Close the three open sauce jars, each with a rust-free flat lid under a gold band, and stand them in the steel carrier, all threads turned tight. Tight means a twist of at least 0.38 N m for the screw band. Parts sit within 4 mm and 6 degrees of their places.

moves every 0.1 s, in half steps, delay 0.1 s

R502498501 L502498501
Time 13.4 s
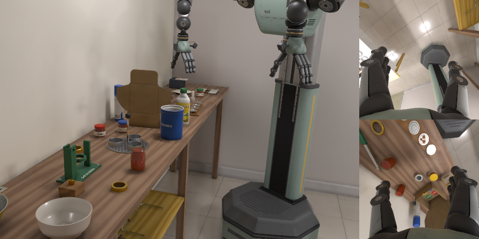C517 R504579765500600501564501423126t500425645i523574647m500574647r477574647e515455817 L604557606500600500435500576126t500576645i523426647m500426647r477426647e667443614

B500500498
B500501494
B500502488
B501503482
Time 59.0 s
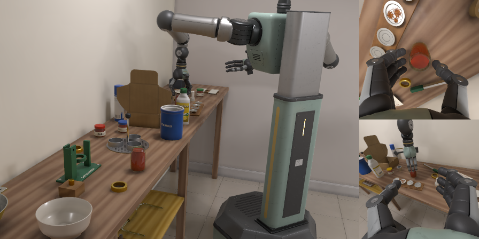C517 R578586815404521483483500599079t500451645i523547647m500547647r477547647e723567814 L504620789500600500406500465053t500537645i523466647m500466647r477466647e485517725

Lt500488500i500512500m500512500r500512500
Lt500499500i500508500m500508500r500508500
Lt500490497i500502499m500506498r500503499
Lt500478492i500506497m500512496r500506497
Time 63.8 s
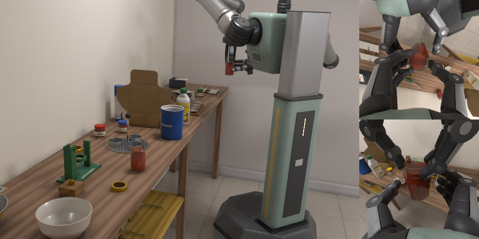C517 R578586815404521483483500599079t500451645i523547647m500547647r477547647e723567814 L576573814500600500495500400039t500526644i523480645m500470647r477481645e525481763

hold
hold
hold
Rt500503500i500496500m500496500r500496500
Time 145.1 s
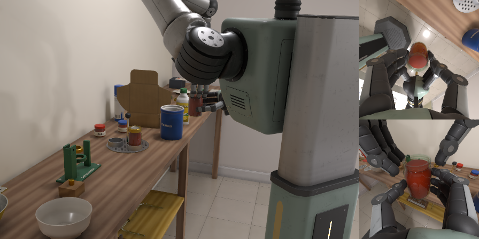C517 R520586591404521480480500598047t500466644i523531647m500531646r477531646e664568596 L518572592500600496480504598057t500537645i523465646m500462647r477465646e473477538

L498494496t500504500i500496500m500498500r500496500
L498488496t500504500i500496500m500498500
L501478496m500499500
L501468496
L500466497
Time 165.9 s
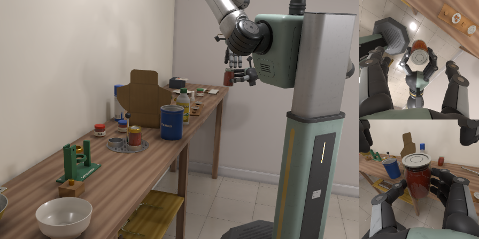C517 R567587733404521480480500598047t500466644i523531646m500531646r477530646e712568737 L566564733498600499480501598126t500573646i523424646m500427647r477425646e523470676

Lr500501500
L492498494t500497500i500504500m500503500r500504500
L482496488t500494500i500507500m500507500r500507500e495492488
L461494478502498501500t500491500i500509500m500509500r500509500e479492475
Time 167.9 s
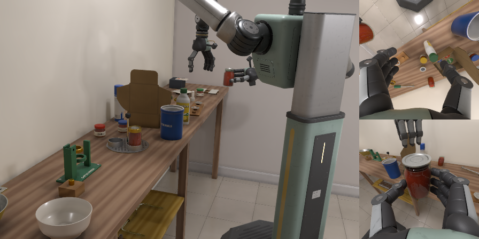C517 R567587733404521480480500598047t500466644i523531646m500531646r477530646e712568737 L526570714500600500429499430092t500556645i523446646m500446647r477446647e495478650

L468510482501416498500e480522481
L473508486501432498500e484516485
L482504488500452500500
L492500491500474500500
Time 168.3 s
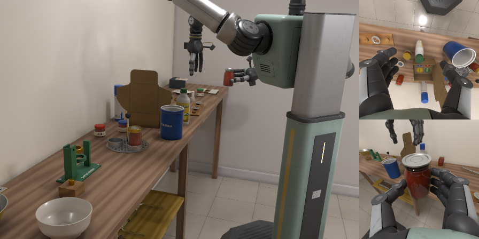C517 R567587733404521480480500598047t500466644i523531646m500531646r477530646e712568737 L518573711500600500484500401092t500556645i523446646m500446647r477446647e490482645

L500500497500490500500
hold
hold
hold
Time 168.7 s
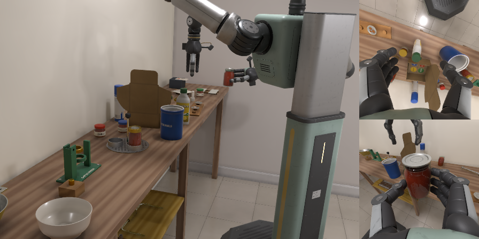C517 R567587733404521480480500598047t500466644i523531646m500531646r477530646e712568737 L517573710500600500496500400092t500556645i523446646m500446647r477446647e489482644

hold
hold
L503498497
hold
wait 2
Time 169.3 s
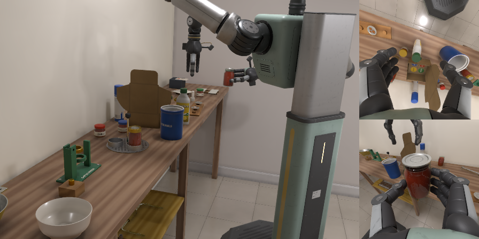C517 R567587733404521480480500598047t500466644i523531646m500531646r477530646e712568737 L518573710500600500496500400092t500556645i523446646m500446647r477446647e489482644

B498502500
B494509500
R501496496 B487519500
B480530499
B475538499
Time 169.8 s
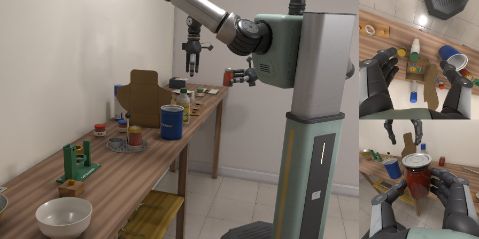C517 R565587728404521480480500598047t500466644i523531646m500531646r477530646e708568729 L515573705500600499496499400092t500556645i523446646m500446647r477445647e485482636

B471544500
B467549500
B465552499
B465552499
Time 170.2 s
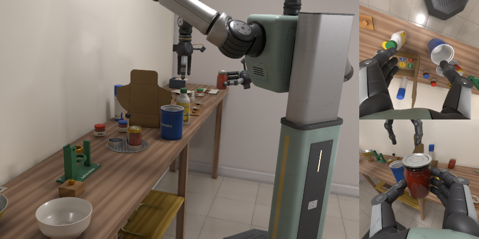C517 R553587705404521481480500598047t500466644i523531646m500531646r477530646e697568706 L504573683500600500496500400092t500556645i523446646m500446647r477445647e474482613

B466551499
B468548499
B471544500
B475537500
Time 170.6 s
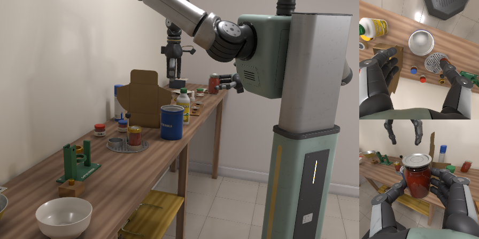C517 R542586681404521481480500598047t500466644i523531646m500531646r477530646e685568683 L492573659500600500496500400092t500556645i523446646m500446647r477445647e462482591

B480529500
B487518499
B494508500
hold
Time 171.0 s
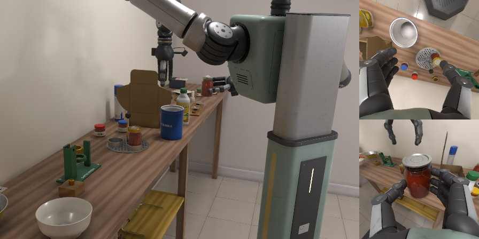C517 R535586669404521481480500598047t500466644i523531646m500531646r477530646e681568673 L486573647501600500496500400092t500556645i523446646m500446647r477445647e458482582

hold
hold
hold
hold
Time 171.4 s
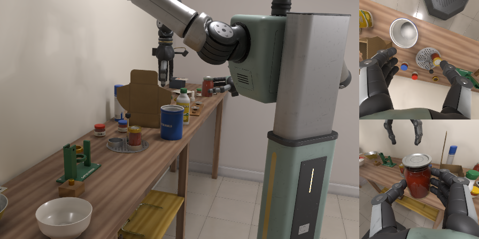C517 R536587671404521481481500598047t500466644i523531646m500531646r477530646e681568673 L486573648500600500496500400092t500556645i523446646m500446647r477445647e458482582

hold
hold
hold
hold
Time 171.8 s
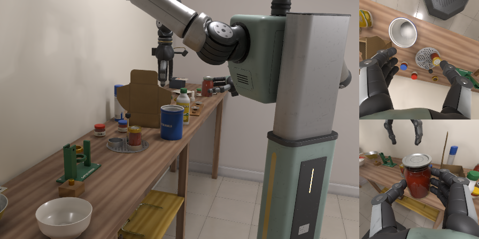C517 R536587670404521481480500598047t500466644i523531646m500531646r477530646e681568673 L486573647500600500496500400092t500556645i523446646m500446647r477445647e458482581

L488496490i500501500m500501500r500501500
R500498497 L470496483t500496500i500505500m500504500r500504500
L447496473t500493500i500508500m500508500r500508500
L427498463t500490500i500510500m500510500r500510500
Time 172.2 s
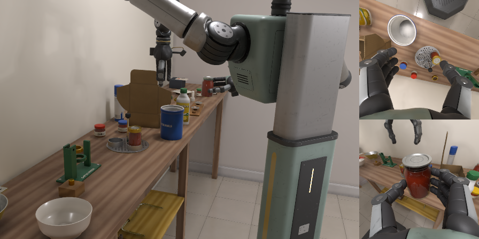C517 R536587670404521481480500598047t500466644i523531646m500531646r477530646e681568673 L482573645500600500495500400089t500554645i523448646m500448647r477448647e455484576

L413512458t500491500i500505500m500505500r500505500e479520447
L407528455t500493500i500505500m500505500r500505500e479526449
L409542457t500504500i500501500m500501500r500501500e478534454
L412552459t500497500i500506500m500506500r500506500e479540462
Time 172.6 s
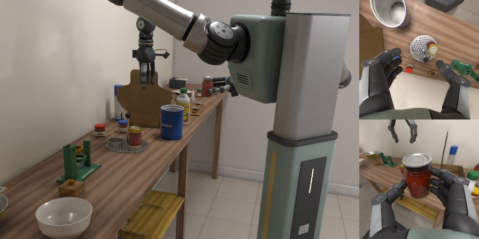C517 R536587670404521481480500598047t500466644i523531646m500531646r477530646e681568673 L465576637501600500496500400073t500546645i523455646m500455647r477455647e451488567

L413560458t500503500i500501500m500501500r500501500e483540468
L413560458t500498500i500502500m500503500r500503500e486538470
L412560456t500496500i500501500m500501500r500501500e487538474
L415560459t500498500e486544479
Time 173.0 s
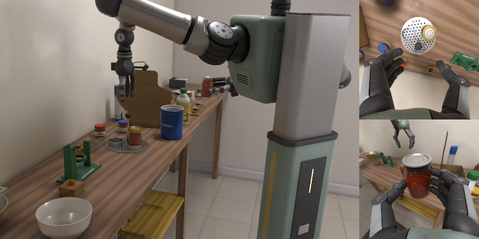C517 R536587670404521481480500598047t500466644i523531646m500531646r477530646e681568673 L442590628501600500496500400071t500547645i523458646m500458647r477458647e447499556

L413560458t500487499i500508500m500507500r500508500e487550481
L413560458t500499500i500501500m500501500r500501500e489552486
L413560458t500499500i500499500m500499500r500499500e491548492
L415560459t500503500e493542499
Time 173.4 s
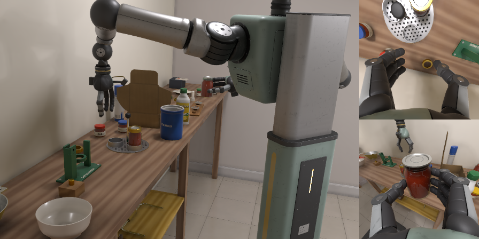C517 R535587670404521481480500598047t500466644i523531646m500531646r477530646e681568673 L425603620501600500496500400060t500540645i523462647m500462647r477462647e445507553

L418562461e493544505
R504498498 L430564466e495544516
L447568473e497544523
L464568484e497542523
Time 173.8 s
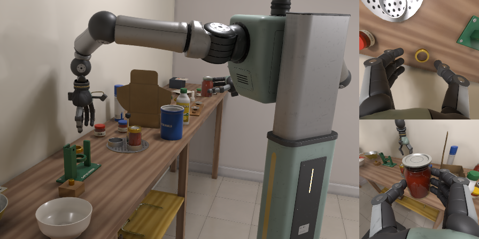C517 R536587670404521481480500598047t500466644i523531646m500531646r477530646e681568673 L405619610501600500496500400065t500542645i523460646m500459647r477459647e443519555

R503496500 L484552492e497534516
L498534496e498524509
L504516498e499516504
hold
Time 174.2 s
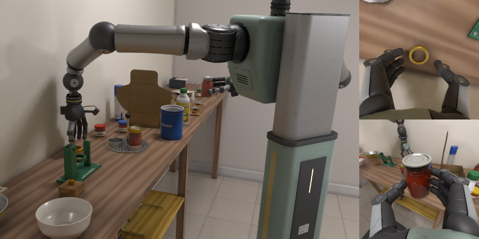C517 R535587670404521481480500598047t500466644i523531646m500531646r477530646e681568673 L401630609501600500496500400065t500543645i523460646m500459647r477459647e443524557

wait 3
L503498500
hold
L504498501
hold
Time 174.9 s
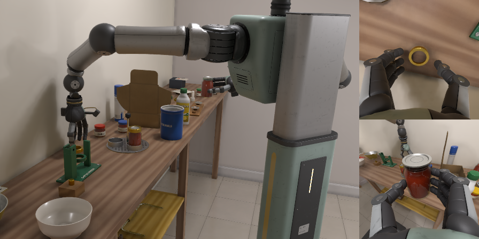C517 R536587670404521481480500598047t500466644i523531646m500531646r477530646e681568673 L402630609500600500496500400065t500543645i523460646m500459647r477459647e443525556

hold
L503496500
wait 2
L503502500
L500508500
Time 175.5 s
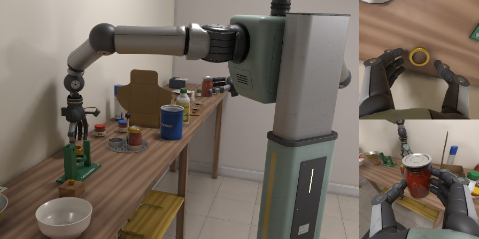C517 R536587670404521481480500598047t500466644i523531646m500531646r477530646e681568673 L402630609500600500496500400065t500543645i523460646m500459647r477459647e443525557

L500514500
L500518500
L501518498
L501516498
